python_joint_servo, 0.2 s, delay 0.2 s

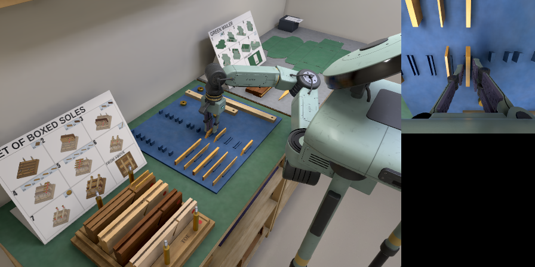R joints 71 106 -73 117 -68 98 -41, 626 -64 38, 0 0 -100, 100 1 0, 18. Torso joints 599. Base. Camera 92 779 831, 44 -63 -64, -80 -59 3
arm.servo_j([1.235, 1.843, -1.275, 2.035, -1.192, 1.703, -0.720])
arm.gripper.move(0.018)
torso.move(0.599)
base.move(0.000, 0.000, 0.000)

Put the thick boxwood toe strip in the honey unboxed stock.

arm.servo_j([1.237, 1.844, -1.274, 2.035, -1.191, 1.703, -0.720])
arm.gripper.move(0.000)
